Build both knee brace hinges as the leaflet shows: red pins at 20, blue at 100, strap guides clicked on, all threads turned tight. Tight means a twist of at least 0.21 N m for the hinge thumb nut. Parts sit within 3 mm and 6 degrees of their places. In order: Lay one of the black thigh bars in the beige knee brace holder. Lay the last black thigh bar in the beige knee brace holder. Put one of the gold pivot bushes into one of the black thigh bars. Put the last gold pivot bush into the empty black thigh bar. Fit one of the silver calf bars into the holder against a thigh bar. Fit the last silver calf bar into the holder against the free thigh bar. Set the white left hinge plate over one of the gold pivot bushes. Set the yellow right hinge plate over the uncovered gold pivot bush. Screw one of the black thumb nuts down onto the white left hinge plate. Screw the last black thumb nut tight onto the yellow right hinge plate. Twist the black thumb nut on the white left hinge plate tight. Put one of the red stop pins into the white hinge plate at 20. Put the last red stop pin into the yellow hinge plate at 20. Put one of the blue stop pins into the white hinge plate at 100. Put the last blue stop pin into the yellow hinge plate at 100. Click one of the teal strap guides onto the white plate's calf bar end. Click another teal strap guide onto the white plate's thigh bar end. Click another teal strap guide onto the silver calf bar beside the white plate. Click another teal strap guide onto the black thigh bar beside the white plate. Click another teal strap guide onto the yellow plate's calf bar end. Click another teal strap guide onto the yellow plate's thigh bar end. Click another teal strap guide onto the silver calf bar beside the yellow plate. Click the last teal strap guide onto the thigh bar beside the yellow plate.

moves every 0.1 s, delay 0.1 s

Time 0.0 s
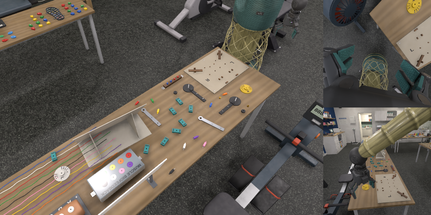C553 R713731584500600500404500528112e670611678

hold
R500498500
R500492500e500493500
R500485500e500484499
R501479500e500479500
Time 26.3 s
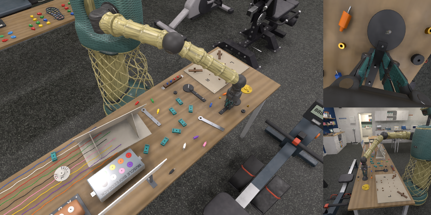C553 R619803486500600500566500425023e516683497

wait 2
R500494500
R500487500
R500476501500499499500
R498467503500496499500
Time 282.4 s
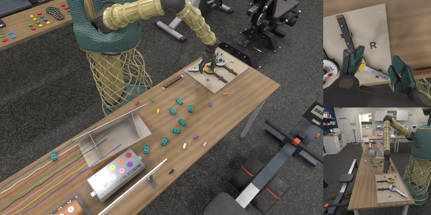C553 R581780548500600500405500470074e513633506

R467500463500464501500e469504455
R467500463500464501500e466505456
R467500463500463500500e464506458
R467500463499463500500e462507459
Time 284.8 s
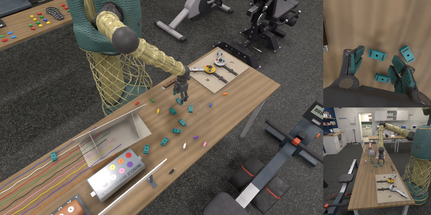C553 R533794496500600500552500414074e461648454

R499521499e509513499
R498519500e509511500
R499513501e507508501
R500506501
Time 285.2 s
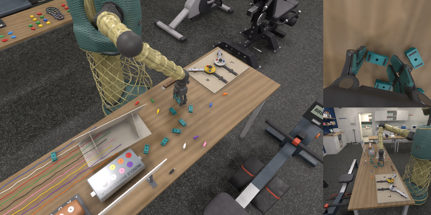C553 R533802495500600500552500414067e465653454

hold
R500499500500500500460
R500500500500500500460
R500500501500500500460
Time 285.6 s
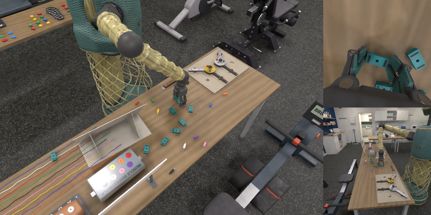C553 R533803495500600500552500414056e466654454

R500500501500500500490
R500500501500500500490
R500500500500500500490
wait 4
R500494501
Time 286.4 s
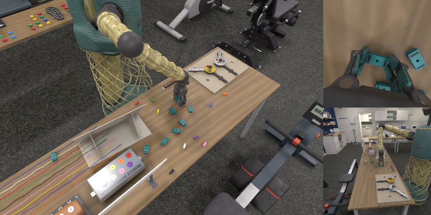C553 R533803495500600500552500414055e466654454

R500486501
R501474503e488487499
R504464507500499500500e486483500
R510460515500497500500e494480506
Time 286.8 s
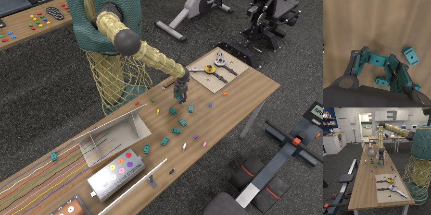C553 R533795496500600501552500414055e462651454

R516464525500495500500e506480512
R523474536499494501500e524485518
R529485545500492501500e539490524
R532494550500491500500e546495528
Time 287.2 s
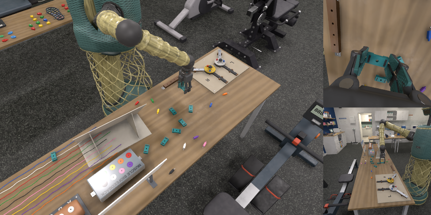C553 R542781509500600500559500419055e465642459

R534498552500491499500e547499530
R533500552501491499500e545501531
R533500552501491499500e544504532
R534500552501491499500e542506533
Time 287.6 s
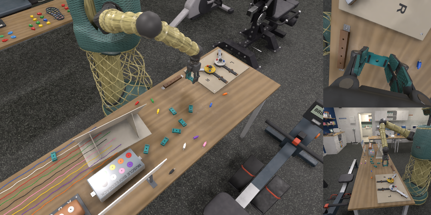C553 R556780531500600500569500428055e486641472

R534500552501490500500e540507534
R533500552500490500500e538509535
R533500551500491499500e535510535
R533500551501491499500e533511536
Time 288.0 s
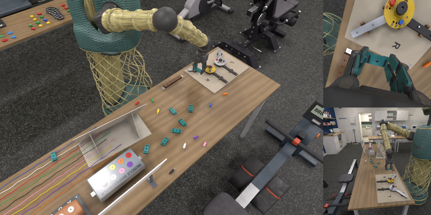C553 R572780553499600500579500439055e505644487

R534500551501491499500e532512537
R534500552500491499500e531513539
R533500552500491499500e529515540
R533500551500491499500e527517540
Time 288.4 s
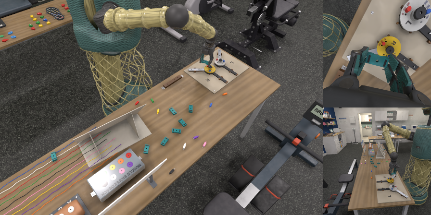C553 R587780576500600500587500450055e520649504

R534500551500491499500e525518540
R533500551500491499500e524519542
R534500551501490499500e522520543
R534500551501490499500e520521544
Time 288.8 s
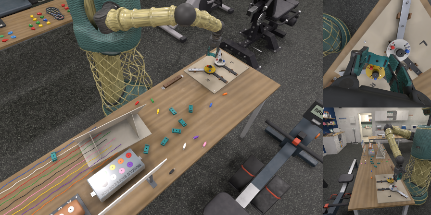C553 R602780598500600500593500463055e532657522

R533500551500491499500e518522546
R533500550500491499500e516524547
R532501548500491499500e513524547
R528505541500493499500e510524543
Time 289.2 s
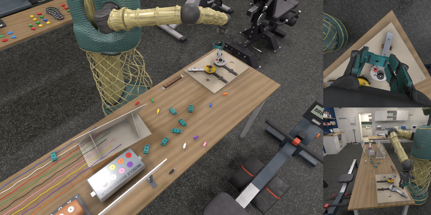C553 R617780621499600500597501477055e540668542

R521511531500495499500e507523535
R514521519500497499500e504523524
R508528509500498499500e503523515
R504525503e501518506
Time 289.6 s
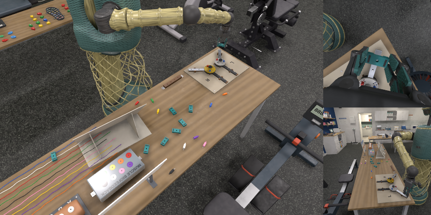C553 R625787633499600500599501484055e544679558

R501516499
R499508499
R500502499
hold
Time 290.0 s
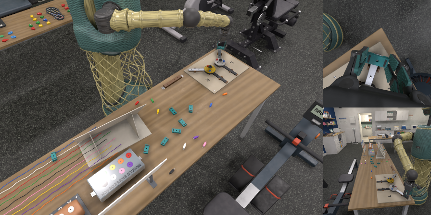C553 R626793634500600500599500485055e545684561

hold
hold
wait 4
R499501497
R498502494
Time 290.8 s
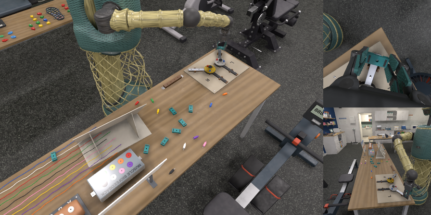C553 R626793633500600500599500485055e545684561

R498503492
R498503492
R499504495
R500506499
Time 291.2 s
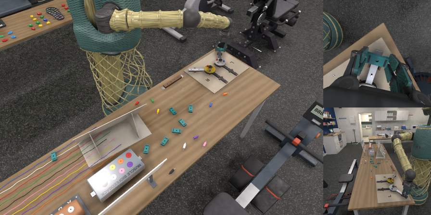C553 R625795630500600500599500485055e545684558

R500508500
R500509500
R500511500
R500511501
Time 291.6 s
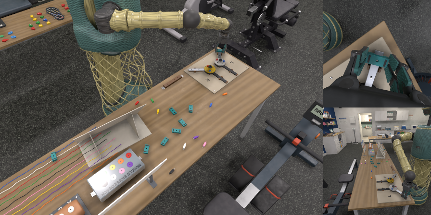C553 R625798630500600500599500485055e545686559

R500513501
R500515501e500512499
R500509500
R500503500
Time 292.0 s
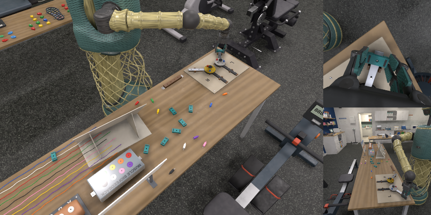C553 R625798630500600500599500484055e545687559

R500500500
R499498501
hold
R500498500
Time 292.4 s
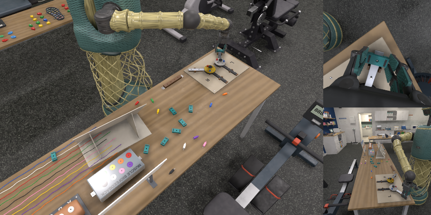C553 R625798630500600500599500485055e545686558

R500498500500501500500
hold
hold
R500501500
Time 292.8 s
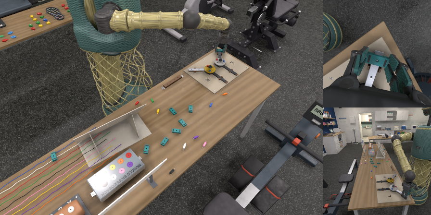C553 R625797630500600501599500484055e545686558

R500502500
R499502500
R499501500500500500513
hold
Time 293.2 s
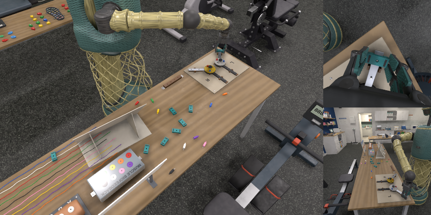C553 R625798630500600500599500484055e545686558

hold
R500500500
hold
hold
R500494500
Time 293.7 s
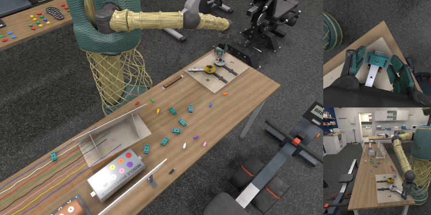C553 R625798630500600500599500484068e545687558

R500486500
R499474498
R497465495500501500506e497476488
R493466487500504500500e496475480
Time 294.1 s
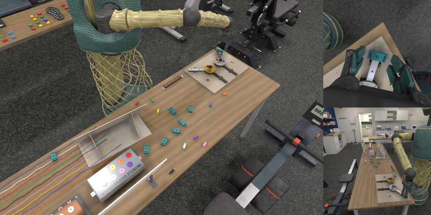C553 R625790629500600500599500484068e544682557

R489474476500507500500
R484485463500510500500
R479493453500513501500e488476457
R475498446500515501500e486479453
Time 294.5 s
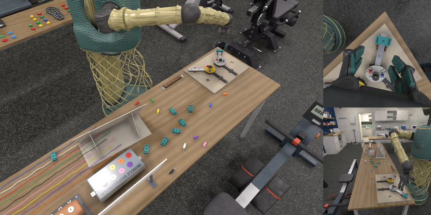C553 R619780617501600500596499471074e541669546

R474500443500516501500e483479452
R473501443500517501500e481479454
R473501444500517501500e480482456
R474500443500516501500e478483457
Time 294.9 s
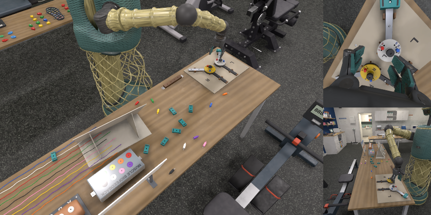C553 R607780593501600500586500449074e533660525

R474500442500516501500e476483459
R474500443499516501500e475484461
R473500443499516501500e474486462
R474500444500517501500e472486463
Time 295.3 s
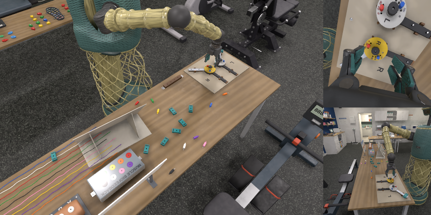C553 R595780568500600500571500429074e522652507

R474500443500517501500e471488464
R474500444499516500500e470490465
R474500444499516500500e468490466
R474500444500516501500e467492467
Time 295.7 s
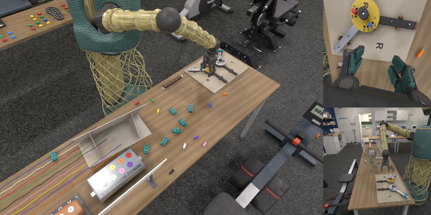C553 R583780543501600500551500414074e509646490

R474500444500516501500e466493468
R474500444500516501500e465494470
R474500444499516501500e464495471
R475499444499516500500e463497472
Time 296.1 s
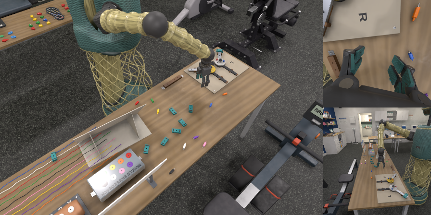C553 R571781518500600501528501404074e493643476

R475499444499516500500e463498473
R474500445500516501500e463499475
R475500447500515501500e465501478
R479503455499513500500e470503482
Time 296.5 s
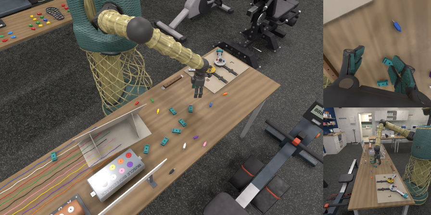C553 R559781494500600501504501400074e476643464

R484507465499511500500e480505487
R490517478499507501500e494509493
R495525488499503501500
R498524495499501500500
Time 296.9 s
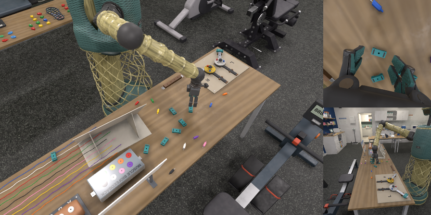C553 R552786480500600500490500401074e466645458

R500516499
R500508501500500500500
hold
R500499501
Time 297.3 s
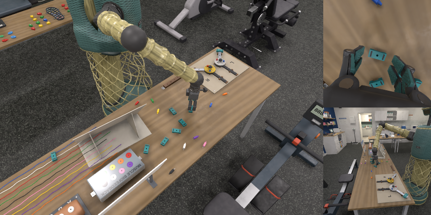C553 R552792479500600500489500401074e470649458

hold
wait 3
R500505500
R499511500500500500493
R498517500
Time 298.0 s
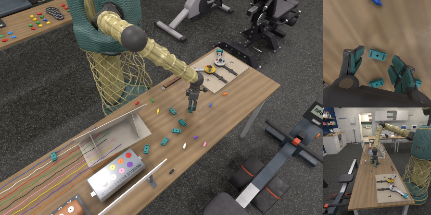C553 R552793479500600500489500401074e470649458

R498520500e508513499
R499518500e507512499
R500513500e506508500
R500506501
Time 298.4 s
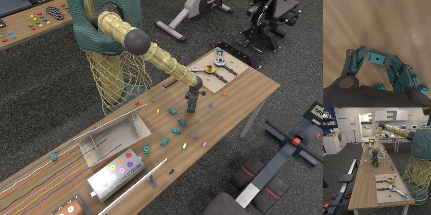C553 R551801479500600500489500401067e473654458

R500502501
hold
R500499501500500500460
R500499501500500500460
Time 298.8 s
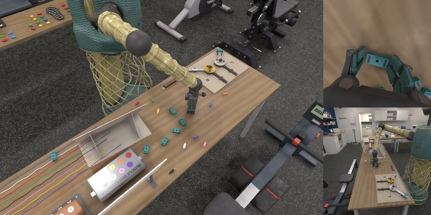C553 R551803479500600500489500401067e474655458

R500499501500500500460
R500500500500500500490
R500500500500500500490
R500500500500500500490
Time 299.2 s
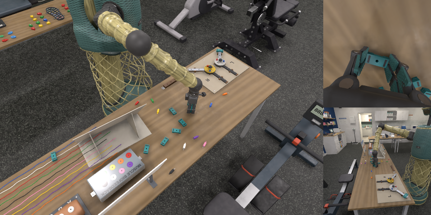C553 R551803479500600500489500401055e474655458

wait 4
R499494501
R500486501499500500500
R502473503e491485501
R506462506500501500500e487481501
